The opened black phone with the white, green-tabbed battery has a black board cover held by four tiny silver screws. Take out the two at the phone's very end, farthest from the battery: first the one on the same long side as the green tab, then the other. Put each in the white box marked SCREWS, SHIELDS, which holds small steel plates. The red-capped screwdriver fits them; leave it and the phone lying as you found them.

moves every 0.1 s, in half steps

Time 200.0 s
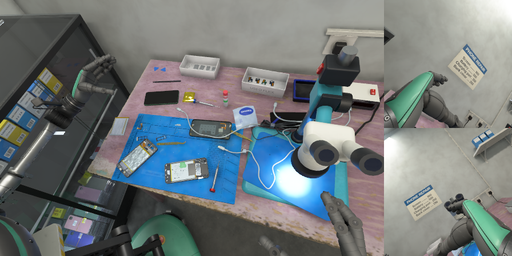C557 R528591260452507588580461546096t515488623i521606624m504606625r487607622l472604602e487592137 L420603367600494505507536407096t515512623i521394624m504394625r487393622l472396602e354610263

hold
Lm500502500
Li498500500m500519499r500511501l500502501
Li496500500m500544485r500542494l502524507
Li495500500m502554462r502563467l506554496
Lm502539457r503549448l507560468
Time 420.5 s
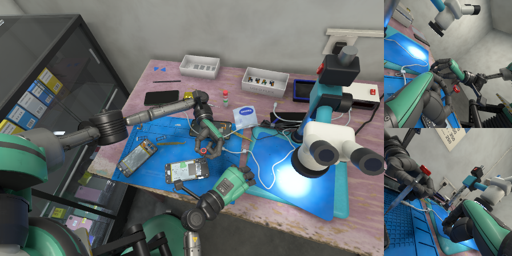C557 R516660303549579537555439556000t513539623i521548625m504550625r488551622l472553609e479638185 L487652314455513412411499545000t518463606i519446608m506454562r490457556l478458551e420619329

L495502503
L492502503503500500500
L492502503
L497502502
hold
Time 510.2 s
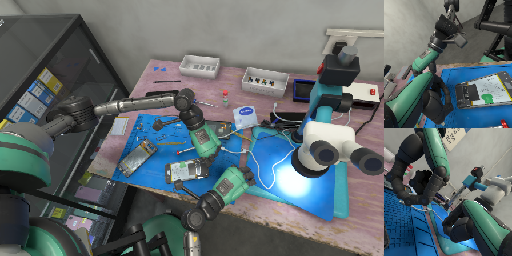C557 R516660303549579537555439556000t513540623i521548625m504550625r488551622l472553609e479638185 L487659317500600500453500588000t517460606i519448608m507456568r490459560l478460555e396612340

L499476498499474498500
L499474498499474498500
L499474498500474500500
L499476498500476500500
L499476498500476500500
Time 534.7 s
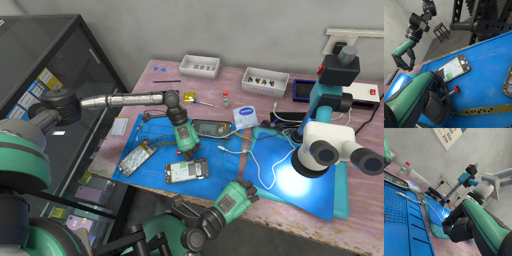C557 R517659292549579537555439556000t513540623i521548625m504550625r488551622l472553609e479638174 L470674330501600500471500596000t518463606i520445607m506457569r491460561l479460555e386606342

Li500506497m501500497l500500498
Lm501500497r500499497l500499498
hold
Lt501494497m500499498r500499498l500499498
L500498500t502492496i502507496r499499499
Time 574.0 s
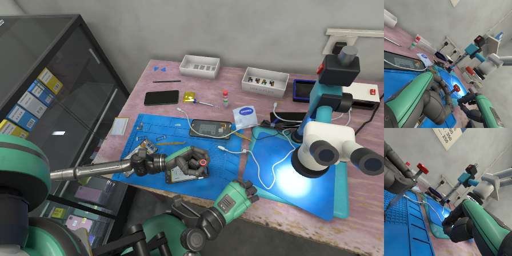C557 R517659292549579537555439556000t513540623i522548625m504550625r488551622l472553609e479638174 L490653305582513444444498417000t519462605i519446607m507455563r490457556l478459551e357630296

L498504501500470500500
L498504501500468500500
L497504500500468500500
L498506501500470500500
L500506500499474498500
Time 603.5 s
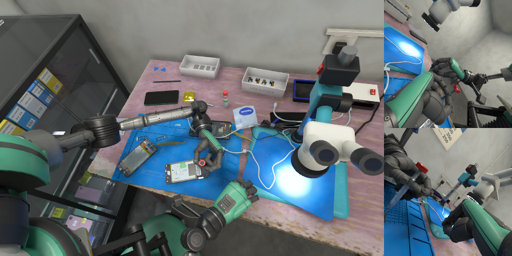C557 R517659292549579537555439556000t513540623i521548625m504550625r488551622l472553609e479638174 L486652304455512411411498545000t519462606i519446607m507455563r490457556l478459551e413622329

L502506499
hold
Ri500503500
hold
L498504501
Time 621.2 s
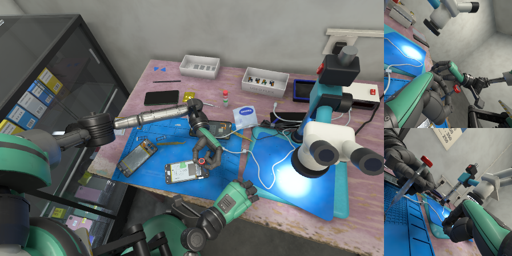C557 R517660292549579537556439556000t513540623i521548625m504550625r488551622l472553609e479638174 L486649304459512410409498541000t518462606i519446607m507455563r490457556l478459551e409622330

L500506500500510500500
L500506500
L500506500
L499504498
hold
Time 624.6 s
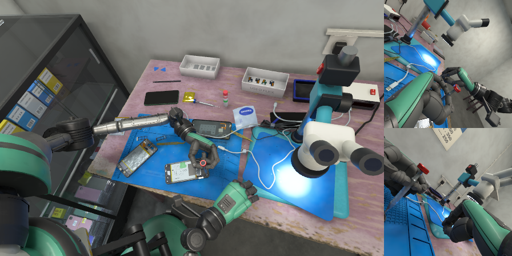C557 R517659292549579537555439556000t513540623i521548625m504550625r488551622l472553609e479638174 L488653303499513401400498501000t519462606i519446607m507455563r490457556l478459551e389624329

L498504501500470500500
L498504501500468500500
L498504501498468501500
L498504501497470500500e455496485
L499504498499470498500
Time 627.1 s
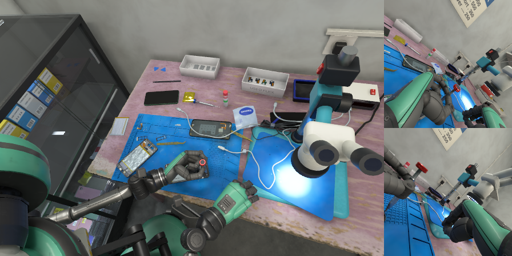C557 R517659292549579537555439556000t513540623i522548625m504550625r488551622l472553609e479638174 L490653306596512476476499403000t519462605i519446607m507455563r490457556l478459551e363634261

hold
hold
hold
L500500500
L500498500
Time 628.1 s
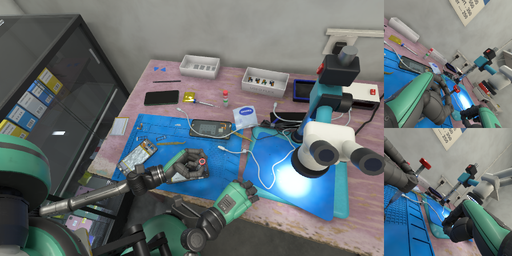C557 R517659292549579537555439556000t513540623i522548625m504550625r488551622l472553609e479638174 L490651306594513469469499405000t518462605i519446607m507455563r490457556l478459551e359634270

L500492500500534500500
Ri500502500 L501494502500536500500
L501498502500536500500
L501500502500538500500
L500500500501538502500e509472594
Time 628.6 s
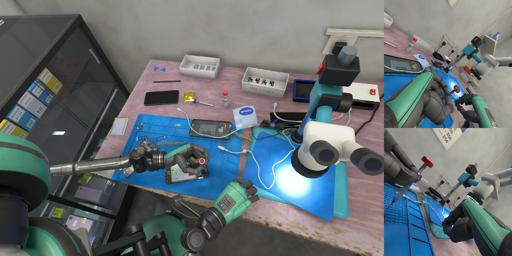C557 R517659292549579537555439556000t513540623i521548625m504550625r488551622l472553609e479638174 L490650305578512439438499421000t518462605i519446607m507455563r490457556l478459551e356628300

L500500500501536502500
L501500502500536500500
L501498502500538500500
L500500500501536502500
L500500500501536502500
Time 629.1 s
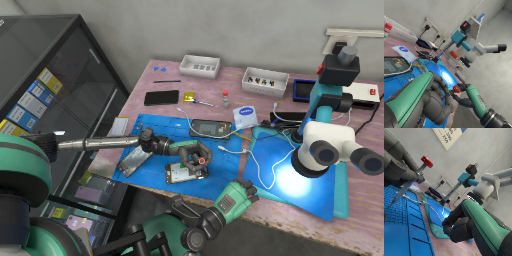C557 R517659292549579537555439556000t513540623i521548625m504550625r488551622l472553609e479638174 L489650304553512416415498447000t518462605i519446607m507455563r490457556l478459551e363623318

L500500500500536503500
L501500502501536502500
L501500502500538500500
L503498500500538500500
L502498499501536502500
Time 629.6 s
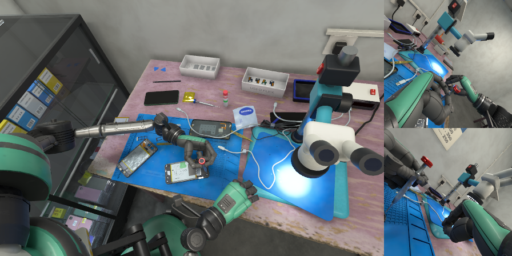C557 R517659292549579537555439556000t513540623i521548625m504550625r488551622l472553609e479638174 L488649304520512403402498479000t518462605i519446607m507455563r490457556l478459551e375622327

L502500499501536502500
L502500499500536500500
L502498499500536500500
L500498500501536502500
L500500500501538502500
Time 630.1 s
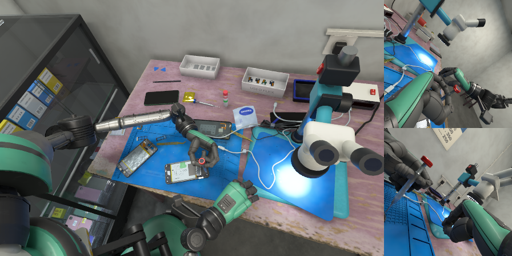C557 R517659292549579537555439556000t513540623i521548625m504550625r488551622l472553609e479638174 L487649304486512402401498514000t518462605i519446607m507455563r490457556l478459551e391623330

L502500499500538500500
L502498499502536499500
L502498499503534500500
Ri500503500 L502502499501528502500
L500504497500520500500
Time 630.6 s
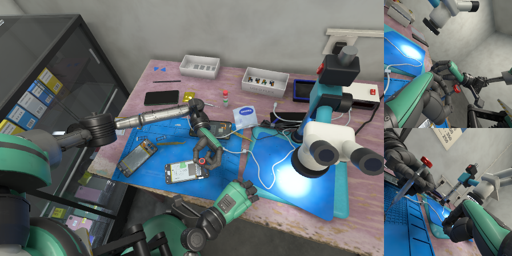C557 R517660292549579537556439556000t513540623i521548625m504550625r488551622l472553609e479638174 L486650304457512410410498543000t518462605i519446607m507455563r490457556l478459551e409622330

L499506498500510500500
L500506500500504500500
L500506500
hold
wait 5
L498502501
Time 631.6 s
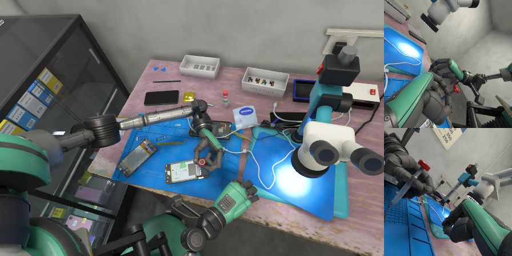C557 R517660292549579537555439556000t513540623i521548625m504550625r488551622l472553609e479638174 L486651303455512412411498546000t518462605i519446607m507455563r490457556l478459551e413622329

L500502503
L501502502
L500504500
L500504500
L500504500e502494503
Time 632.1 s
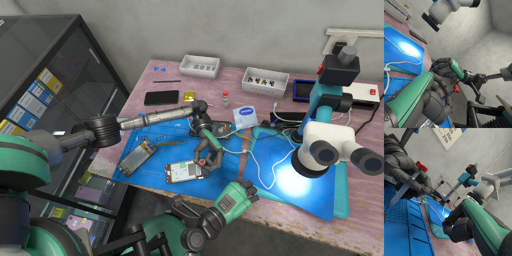C557 R517660292549579537555439556000t513540623i521548625m504550625r488551622l472553609e479638174 L486652304455512412411498545000t518462605i519446607m507455563r490457556l478459551e413622329

Lt503485492
L500504500
L500504497
L500504497502500499500
L500504497
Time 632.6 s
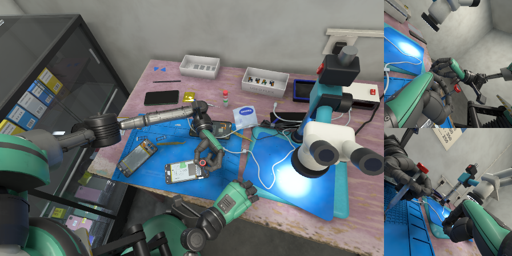C557 R517659292549579537555439556000t513540623i521548625m504550625r488551622l472553609e479638174 L486652304455513412411499546000t519462606i519446607m507455563r490457556l478459551e414622329

hold
hold
L500504500500492503500
L498504501500484503500
L496504501500478500500
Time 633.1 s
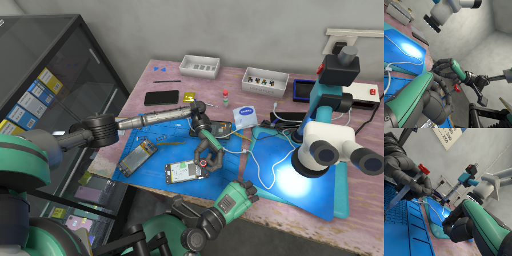C557 R517660292549579537555439556000t513540623i521548625m504550625r488551622l472553609e479638174 L487653303460513409409498540000t519462606i519446607m507455563r490457556l478459551e410622330

L497504500500472500500
L498504501500470500500
L498504501500470500500
L498504501500468500500
L498504501498468501500
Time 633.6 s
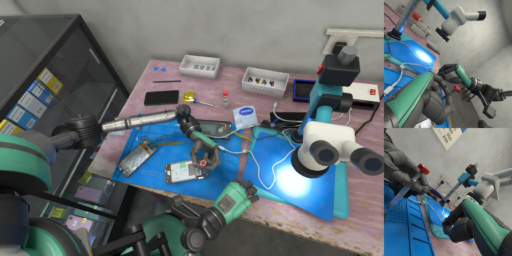C557 R517659292549579537555439556000t513540623i521548625m504550625r488551622l472553609e479638174 L487653303485514402401498515000t519462606i519446607m507455563r490457556l478459551e395624330

L498504501498470501500
L497504500500470500500
L497504500500470500500e447494493
L498504501497470500500
L498504501497468500500
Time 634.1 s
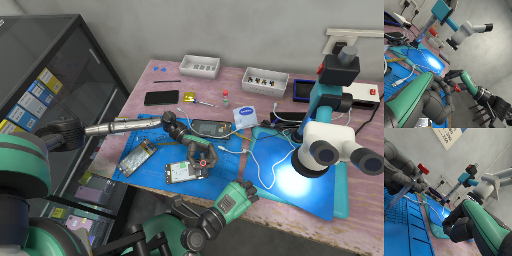C557 R517659292549579537555439556000t513540623i521548625m504550625r488551622l472553609e479638174 L488653303512513402401498487000t519462606i519446607m507455563r490457556l478459551e381623328

L497504500500468500500
L497504500500470500500
L498504501500470500500
L500504500500470500500
L499504498497470500500
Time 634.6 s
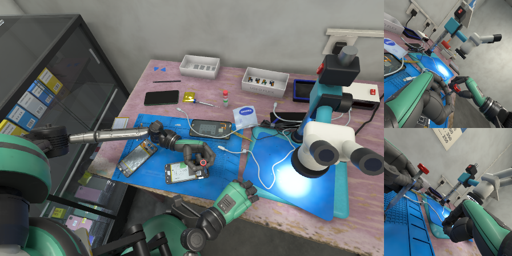C557 R517659292549579537555439556000t513540623i521548625m504550625r488551622l472553609e479638174 L489653304539514409408498460000t519462606i519446607m507455563r490457556l478459551e370623323

L497504500497468500500
L497504500500468500500
L499504498500470500500
L500504500500470500500
L498504501499470498500
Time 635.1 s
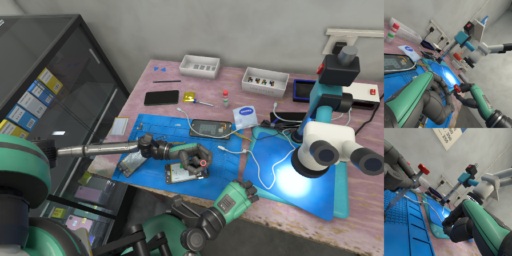C557 R517659292549579537555439556000t513540623i521548625m504550625r488551622l472553609e479638174 L490653304563514423423499436000t519462606i519446607m507455563r490457556l478459551e361626312

L498504501499470498500
L498502501500468500500
L497502500498468501500
L497504500500470500500
L500504500500470500500
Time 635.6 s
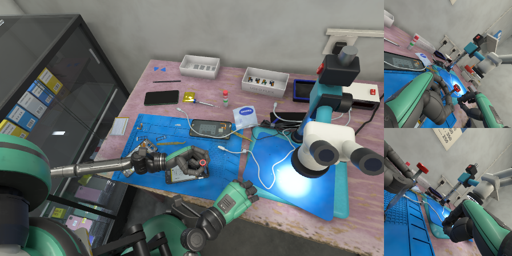C557 R517659292549579537555439556000t513540623i521549625m504550625r488551622l472553609e479638174 L490653305582513444443499418000t519462606i519446607m507455563r490457556l478459551e357630296

L500504500499468498500
L498504501499468498500t500485492
Ri500502500 L498504501500470500500
L498504501500470500500
L498504501498474501500
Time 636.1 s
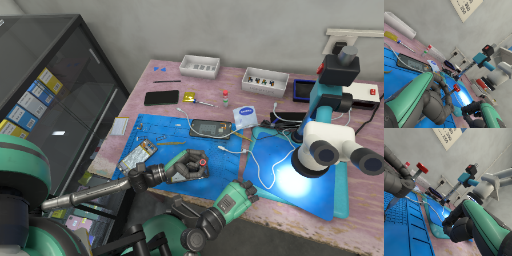C557 R517659292549579537555439556000t513540623i521548625m504550625r488551622l472553609e479638174 L490653306594513468468499405000t519462606i519446607m507455563r490457556l478459551e360634270

L498504501498480501500
L500506503500488500500
L500506503
hold
Ri501502500
L498504501
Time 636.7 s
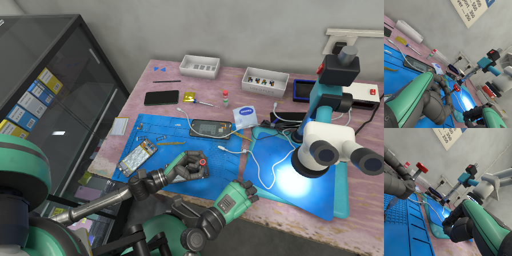C557 R517659292549579537555439556000t513540623i521548625m504550625r488551622l472553609e479638174 L490653306596513477477499403000t519462606i519446607m507455563r490457556l478459551e363634260

L498502501
L498498501
L500494503
L501490502
L500488500500508500500
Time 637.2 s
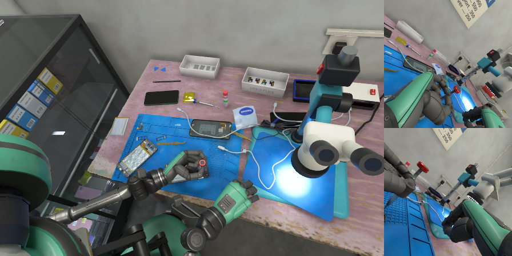C557 R517660292549579537555439556000t513540623i522548625m504550625r488551622l472553609e479638174 L490652306596513477477498403000t517462606i519446607m507455563r490457556l478459551e362634261

L500488500500518500500
L501490502500528500500
L500492503500534500500
L500496500500536500500
L500498500500536500500
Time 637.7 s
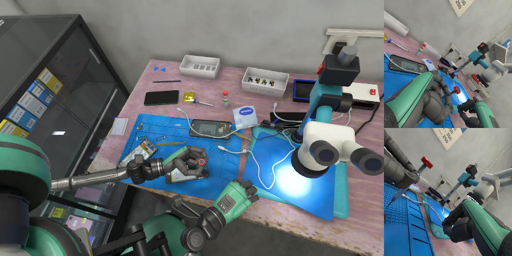C557 R517659292549579537555439556000t513540623i522548625m504550625r488551622l472553609e479638174 L490650305588513453453498412000t517462606i519446607m507455563r490457556l478459551e356631291

L500498500500538500500
L501500502500538500500e510470591
L501500502501536502500e518474578
L501498502501536502500
L500500500501538502500
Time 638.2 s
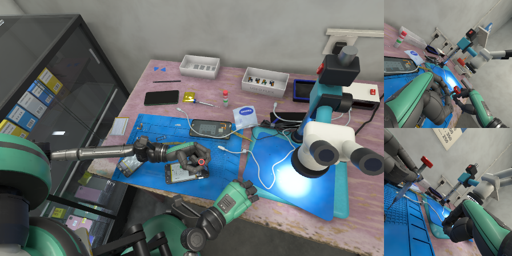C557 R517660292549579537555439556000t513540623i522548625m504550625r488551622l472553609e479638174 L489650305566513426426498433000t517462606i519446607m507455563r490457556l478459551e359624313

L500500500500538500500
L500500500500536500500
L500498500501536502500
L501498502501536502500
L501500502500536500500e548492537
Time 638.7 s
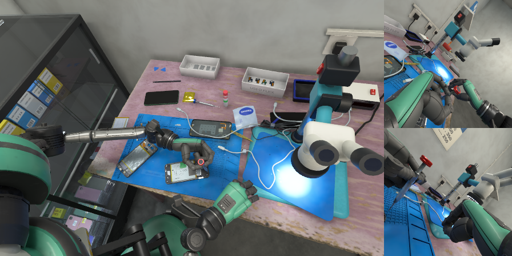C557 R517659292549579537555439556000t513540623i522548625m504550625r488551622l472553609e479638174 L488649304537513408407498463000t517462606i519446607m507455563r490457556l478459551e369621324

Ri500502500 L502500499500536500500
L503500500501536502500
L501500502501538502500
L500498500501538502500
L502498499501536502500
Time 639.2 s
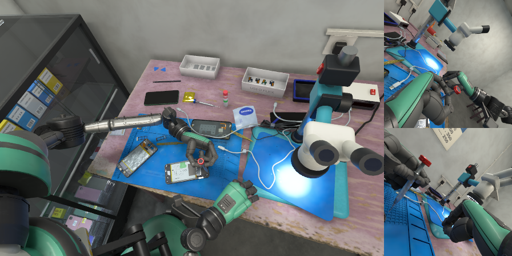C557 R517659292549579537555439556000t513540623i521548625m504550625r488551622l472553609e479638174 L487649304503513401400498497000t517462606i519446607m507455563r490457556l478459551e384621330

L502498499500536500500
L502500499500536500500t504485492
L502500499500536500500
L500498497503538500500
L500498497503536500500
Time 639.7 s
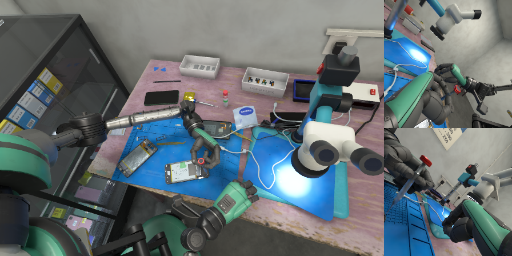C557 R517659292549579537555439556000t513540623i521548625m504550625r488551622l472553609e479638174 L486649304469513406405498531000t518462606i519446607m507455563r490457556l478459551e403622331

L502500499500528500500
L500504500500520500500
L500506500
L500508500
L499506498
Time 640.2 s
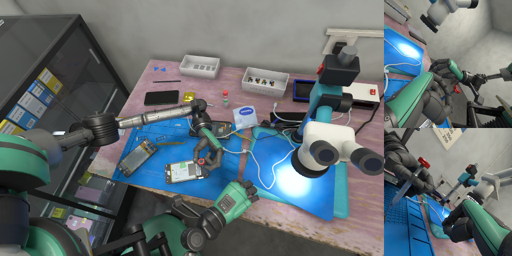C557 R517659292549579537555439556000t513540623i521548625m504550625r488551622l472553609e479638174 L486651304455513412411498545000t518462606i519446607m507455563r490457556l478459551e412621330

L499502498
Ri500503500 L500502500
hold
hold
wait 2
L498500501
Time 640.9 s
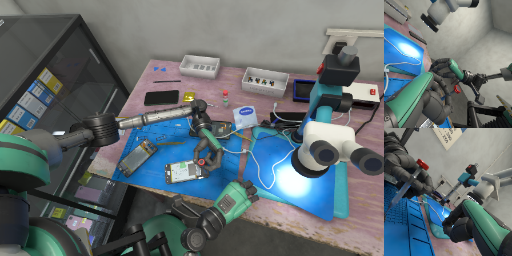C557 R517659292549579537555439556000t513540623i521548625m504550625r488551622l472553609e479638174 L486651304455513412411498545000t518462606i519446607m507455563r490457556l478459551e412622330

hold
L498502501
L498504501
L500504500
L500504500
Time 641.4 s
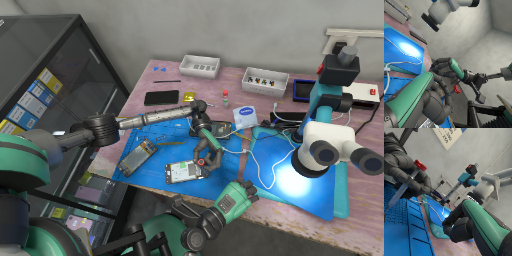C557 R517660292549579537555439556000t513540623i521548625m504550625r488551622l472553609e479638174 L486652304455513412411498545000t518462606i519446607m507455563r490457556l478459551e412622330

L500504500
L502504499
L503504498
L502504496
hold
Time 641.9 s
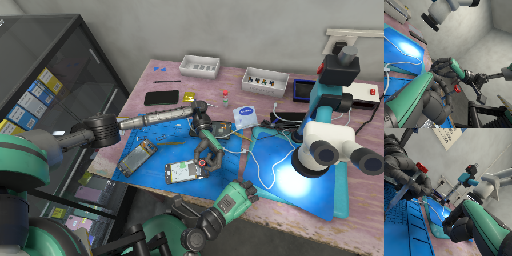C557 R517659292549579537555439556000t513540623i521548625m504550625r488551622l472553609e479638174 L486653303455513412411499545000t519462606i519446607m507455563r490457556l478459551e413622329

hold
L500504500
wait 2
L500504500498494501500
L500504500498486501500
L497504500500478500500
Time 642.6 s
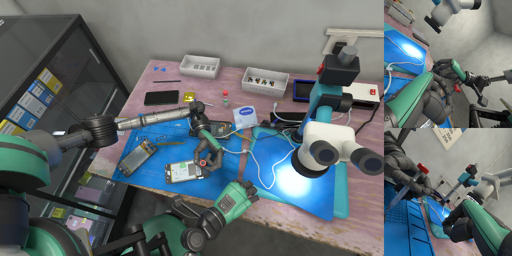C557 R517659292549579537555439556000t513540623i521548625m504550625r488551622l472553609e479638174 L487653303461513409408499539000t519462606i519446607m507455563r490457556l478459551e411623329

L498504501500472500500e440502508
L498504501501470502500
L498504501500470503500
L497504500498468501500
L497504500500468500500
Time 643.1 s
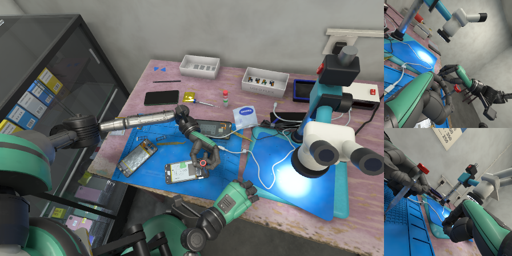C557 R517659292549579537555439556000t513540623i521548625m504550625r488551622l472553609e479638174 L487653303488513402401498512000t519462606i519446607m507455563r490457556l478459551e395623331

L497504500500470500500
L498504501500470500500
L498504501497470500500
L497504500497470500500
L497504500500470500500
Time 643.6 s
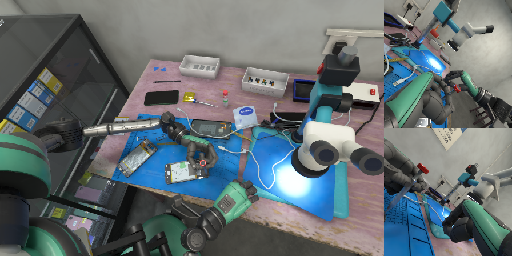C557 R517659292549579537555439556000t513540623i521548625m504550625r488551622l472553609e479638174 L488653303515513402401498484000t519462606i519446607m507455563r490457556l478459551e381623328

L497504500500468500500
L498504501500468500500
L500504500500470500500e460498482
L499504498497470500500
L499504498497470500500
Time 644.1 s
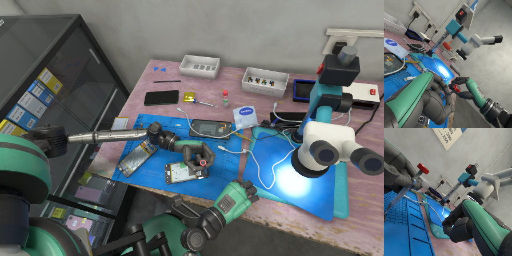C557 R517659292549579537555439556000t513540623i521548625m504550625r488551622l472553609e479638174 L489653304542513410410498457000t519462606i519446607m507455563r490457556l478459551e370623323

L499504498500470500500
L497504500500470500500
L498504501500470500500
L500504500500468500500
L499504498499468498500
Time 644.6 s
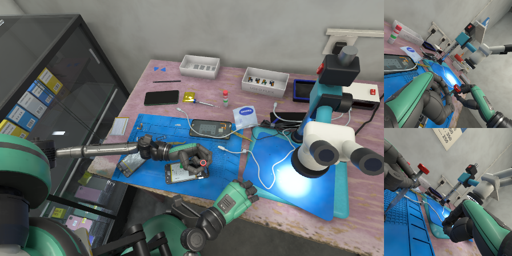C557 R517659292549579537555439556000t513540623i521548625m504550625r488551622l472553609e479638174 L490653304565514425425499434000t519462606i519446607m507455563r490457556l478459551e361625313

L497504500499470498500
L497504500500470500500
L498502501498470501500
L500502500498470501500
Ri501502500 L500504500499468498500
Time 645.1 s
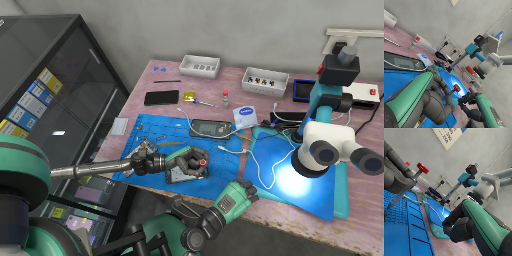C557 R517659292549579537555439556000t513540623i521549625m504550625r488551622l472553609e479638174 L490653305583513446446498416000t519462606i519446607m507455563r490457556l478459551e357630298

L499504498499468498500
L497504500500470500500
L498504501500470500500
L500504503500470500500t501485491
L500504500500474500500
